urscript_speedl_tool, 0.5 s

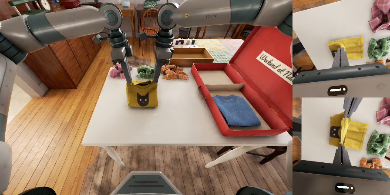R 46 350 430, -12 99 -6, -4 5 100, 3. L -85 350 429, 13 99 -6, 4 5 100, 2. Base. Head 0 48. Camera 477, 0 75 66, 100 0 0

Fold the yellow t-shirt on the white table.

speedl(in_tool([0.001, -0.005, -0.003, 0.00, 0.00, 0.00]), a=5) # right
rq_move(248) # right
speedl(in_tool([0.000, -0.005, -0.003, 0.00, 0.00, 0.00]), a=5) # left
rq_move(253) # left
set_base([0.017, 0.000, 0.000])
set_head([0.00, 0.00])
